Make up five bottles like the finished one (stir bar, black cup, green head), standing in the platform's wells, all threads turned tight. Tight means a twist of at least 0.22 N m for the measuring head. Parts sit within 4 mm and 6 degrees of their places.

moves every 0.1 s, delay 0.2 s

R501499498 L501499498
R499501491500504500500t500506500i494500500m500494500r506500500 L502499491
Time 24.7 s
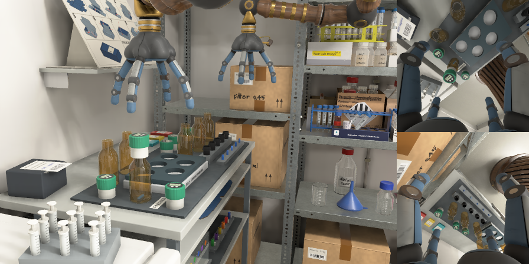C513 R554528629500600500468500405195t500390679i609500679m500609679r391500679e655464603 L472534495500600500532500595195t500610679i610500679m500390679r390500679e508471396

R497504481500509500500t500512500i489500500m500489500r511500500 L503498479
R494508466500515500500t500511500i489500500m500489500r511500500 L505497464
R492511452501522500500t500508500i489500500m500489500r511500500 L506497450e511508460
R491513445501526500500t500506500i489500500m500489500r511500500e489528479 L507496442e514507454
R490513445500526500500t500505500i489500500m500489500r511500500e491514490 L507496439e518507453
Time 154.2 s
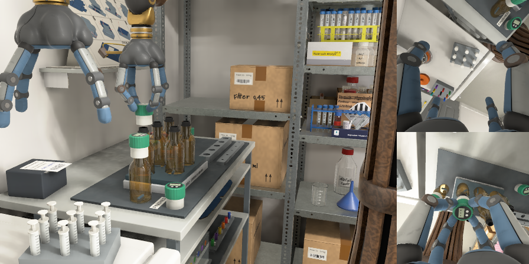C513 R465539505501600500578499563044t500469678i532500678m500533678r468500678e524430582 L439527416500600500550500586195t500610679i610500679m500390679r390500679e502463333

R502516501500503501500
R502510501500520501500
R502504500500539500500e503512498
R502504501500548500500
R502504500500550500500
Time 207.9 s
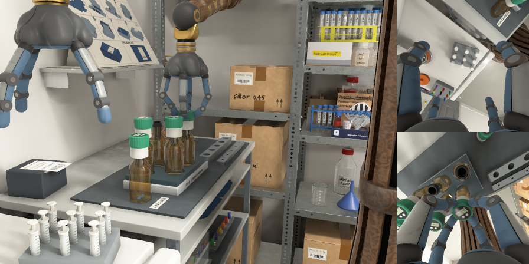C513 R495547530501600500597499475043t500468678i531500678m500532678r468500678e556443607 L439527416500600500550500586195t500610679i610500679m500390679r390500679e502464333

R501504501500554501500
R501504500500554500500
R501503500500555500500
R501504501500556500500
R502504501500557500500
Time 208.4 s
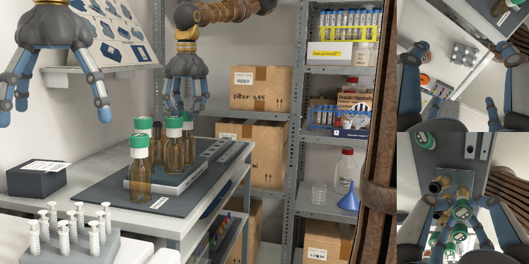C513 R495547530500600499531499405043t500468678i531500678m500531678r468500678e567460603 L439527416500600500550500586195t500610679i610500679m500390679r390500679e502464333

R502504501501557500500
R501504501501557500500e518536476
R501504501500558500500e518536473
R502504501500559500500t500519491r527501486e520537469
R502504501501560500500
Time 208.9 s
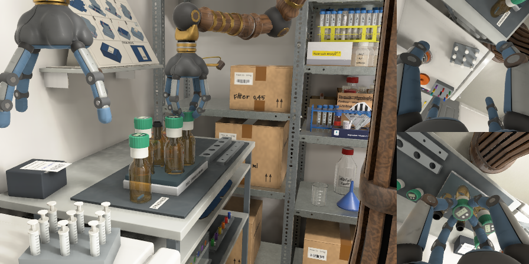C513 R495547529500600500433500426043t500468678i531500678m500531678r468500678e579480592 L439527416500600500550500586195t500610679i610500679m500390679r390500679e502464333

R502504501501560500500
R502504501501560500500
R502504501501560500500e514531455
R502504501501560500500e511527454
R502504502501560500500t500514494i480500491m500479490r520500491e510525452
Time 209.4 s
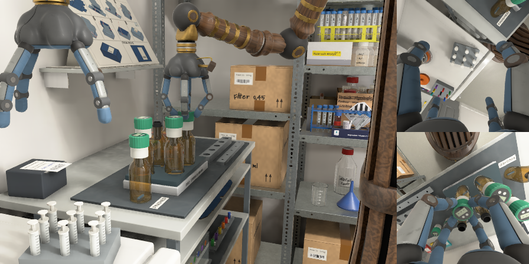C513 R495547529500600500404500527043t500468678i531500678m500531678r468500678e588499570 L439527416500600500550500586195t500610679i610500679m500390679r390500679e502464333

R502504501501560500500t500504499i494500498m500494498r506500498e508522451
R502503501501560500500t500499500i501500500m500501500r499500500e505518453
R502503501501559500500m500501500r499500500
R503502501501554500500t500499500i501500500m500502500r499500500e502509468
R503499501501533500500t500498500i502500500m500502500r498500500
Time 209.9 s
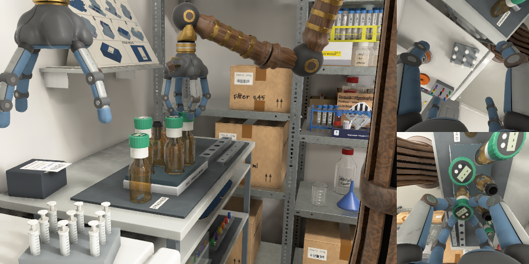C513 R494547530500600500481500598047t500466679i533499679m501533679r466500678e592509545 L439527416500600500550500586195t500610679i610500679m500390679r390500679e502464333

R503497501500508500500t500496500i503501500m499503500r497500500
R502496501500479500500t500497499i503501499
R502497501500456500500t500499500r499500500e496492528
R502497501500445500500i502500500m500502500r499500500
R502497501500443500500t500499501i502500501m500502500e493484545
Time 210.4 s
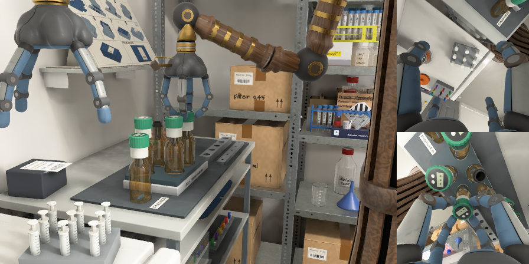C513 R495546530500600500497500600054t500462678i536500678m500536679r463500678e592509547 L439527416500600500550500586195t500610679i610500679m500390679r390500679e502464333

R501498500500442500500t500499500r499500500
R502499501499442500500e489475549
R502499500499442500500i501500500
R501499501499442500500
R501500500499442499500r499500500e482467543
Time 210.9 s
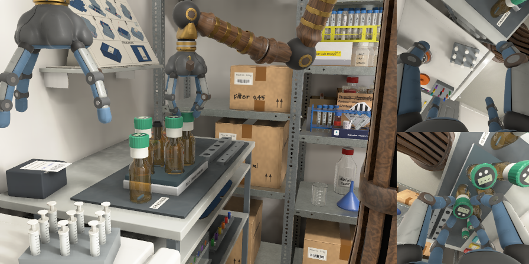C513 R495546530500600501410499543057t500462679i538500679m500538679r462500679e588498572 L439527416500600500550500586195t500610679i610500679m500390679r390500679e502464333

R501499501499442499500
R501499501499442500500
R501499500499443500500
R501499500499444500500
R501499500499444500500e478462525
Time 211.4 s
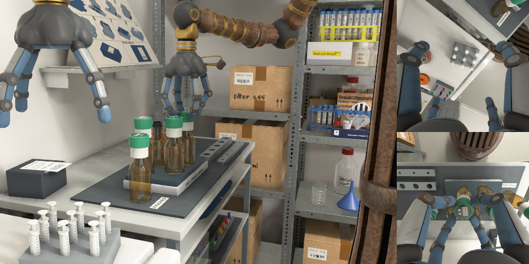C513 R495546530500600501421500438057t500462679i539500679m500538679r461500679e578479592 L439527416500600500550500586195t500610679i610500679m500390679r390500679e502464333

R501499501499445500500
R501499501500447500500
R502500500500448500500
R502501500499448500500
R501501501499454500500t500504500i495500500m500495500r504500500
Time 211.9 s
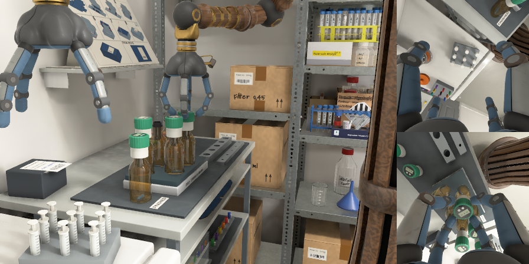C513 R495546530500600500504500400057t500462679i539500679m500538679r461500679e569463602 L439527416500600500550500586195t500610679i610500679m500390679r390500679e502464333

R501500501500469500500t500510500i489500500m500489500r510500500
R502501500500484500500t500511500i488500500m500488500r511500500
R502502500499494500500t500505500i496500499m500499499r505500500
R502504501500509500500t500505496i491500495m501489494r508500495
R502506501500532500500t500512492i480500489m501478488r519500489
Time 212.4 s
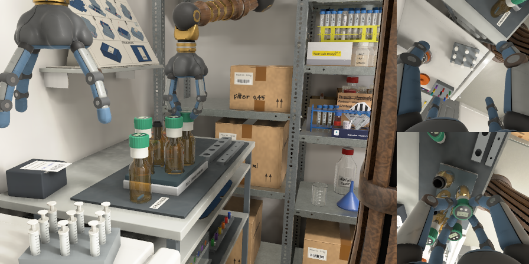C513 R495547530500600500568500427045t500468680i532500680m499533681r467500680e562451606 L439527416500600500550500586195t500610679i610500679m500390679r390500679e502463333

R502505500500549500500t500518489i472500484m500470483r527499484
R502504500500555500500t500517491i474500486m500472485r525499487e519535487
R502503500500556500500
R502503501500556500500i474501486
R501503501500556500500
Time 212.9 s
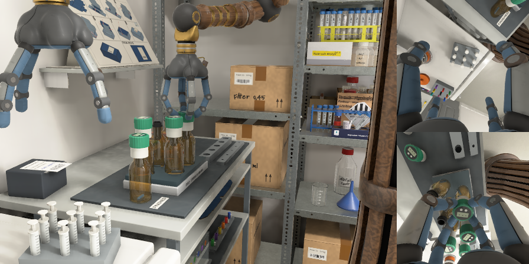C513 R495548530500600500514500401043t500469677i531500678m500532678r468501677e568462602 L439527416500600500550500586195t500610679i610500679m500390679r390500679e502464333

R501504501500557500500
R502505501501558500500
R502506500501558500500
R501507501501558500500e518535464
R501508501500559500500e517533461
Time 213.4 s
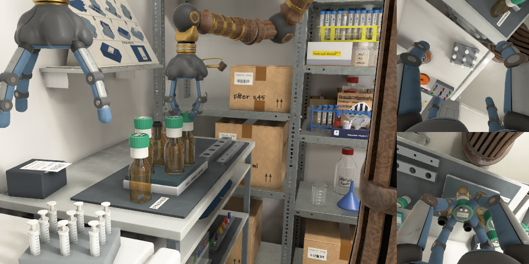C513 R495548530500600500415500447043t500469677i531500678m500532678r468501677e582486586 L439527416500600500550500586195t500610679i610500679m500390679r390500679e502464333

R502509501500559500500e517533457
R502509501501559500500e515532453
R502509501501558500500e513529451
R502509501501559500500e511525450
R502508501501560500500e508521450
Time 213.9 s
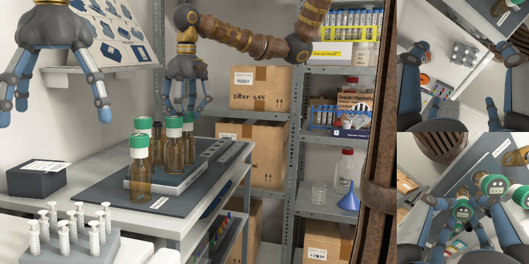C513 R495548529500600499414500550043t500469677i532498678m503532677r469502677e590502564 L439527416500600500550500586195t500610679i610500679m500390679r390500679e502464333

R502508501501560499500e506517452
R503508501501557499500e504513458
R503509501501546499500e503508470
R503509502501533499500e502505481
R503508502501518499500
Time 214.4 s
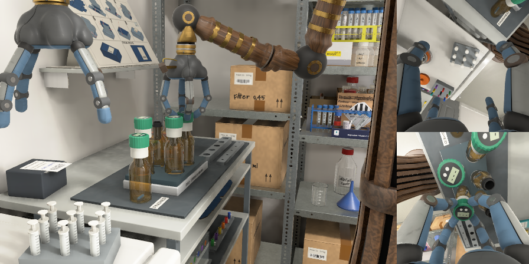C513 R494548529500600499499501600043t500469677i533497677m504531677r470503676e593510542 L439527416500600500550500586195t500610679i610500679m500390679r390500679e502464333

hold
hold
hold
R503505502501501499500t500512494i480503491m496481491r516498492
R503502502501500499500t500504499i494501498m499494498r505499498
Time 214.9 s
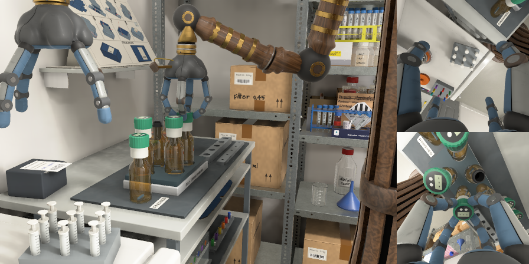C513 R494548529499600500518501598043t500468677i533496678m506531677r471503676e593511540 L439527416500600500550500586195t500610679i610500679m500390679r390500679e502464333

R503500502t500499500i500499500m501500500r500501500
R503499502500501499500t500499500i501500500m500501500r499501500
R503498502t500498500i501500500m500501500r498500500
R503497501m500501499
Ri500500499m500501499
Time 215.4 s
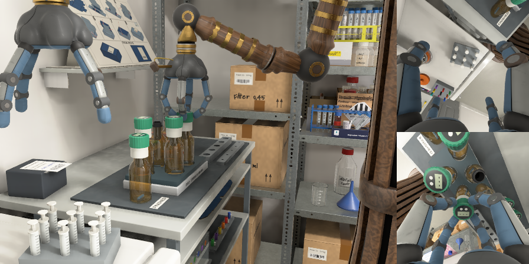C513 R494548530500600500517500599048t500466678i536495678m506533678r469503677e593511541 L439527416500600500550500586195t500610679i610500679m500390679r390500679e502464333

Rt500500499
hold
hold
R501489501500499500500t500498500i502500500m500502500r498500499e492491530
R501478504500495500500e487482554
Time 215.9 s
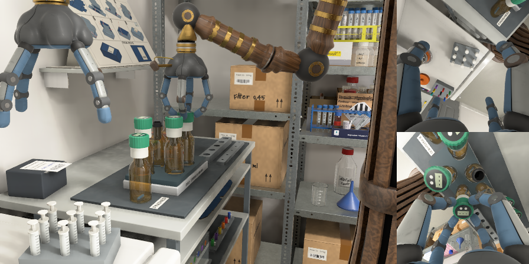C513 R495547530500600500518500598050t500465677i536495678m506534677r468503677e593510541 L439527416500600500550500586195t500610679i610500679m500390679r390500679e502464333

R501477517500481500500m500503500r497500500e488478558
R500482527499466500500t500498501i502502501m497503501r495499502e491476554
R497490539499457499500t500498501i502503501m496504501r495498502e494473555
R494498547499453499500t500497501i502504501m496503501r496498502e497469555
R492505551499452500500t500498501m497502501r497498501e500466553
